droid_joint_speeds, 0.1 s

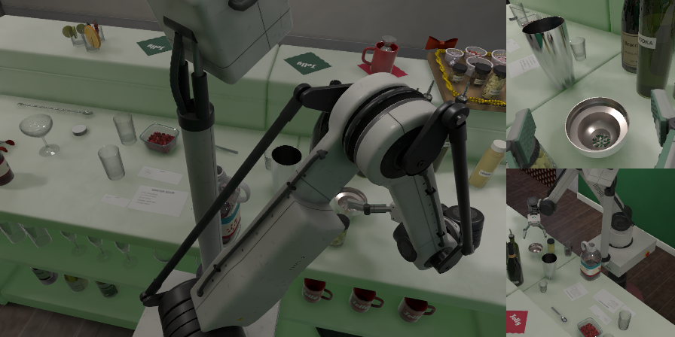R joints -34 36 149 70 108 84, 320 467 134, -75 57 -33, 60 80 0, 112. Torso joints 280. Base. Camera 162 -239 853, -14 70 -70, 98 22 1

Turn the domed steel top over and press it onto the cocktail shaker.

[-0.17, 0.31, 0.16, 0.21, 0.13, 0.05, 0.16, 0.000, 0.000, 0.000, 0.00]
